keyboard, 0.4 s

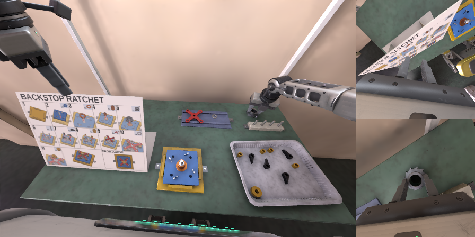R 421 475 455, 9 97 24, 94 0 -35, 41. L -282 173 248, 0 100 0, 63 0 -78, 30. Base. Head 4 50. Camera 505, 0 77 64, 100 0 0

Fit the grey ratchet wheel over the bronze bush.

R> a1 r22 x10
